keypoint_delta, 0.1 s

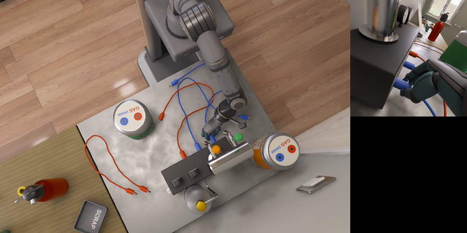R 146 1082 103, 14 92 -36, -93 0 -36, 10, tips 10 28 104, 18 52 106, 4 49 107. Base. Camera 1146, 0 99 17, 100 0 0

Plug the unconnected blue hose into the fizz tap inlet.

R505501497496497496515498503t507532484i498473487m501484492 B500500500
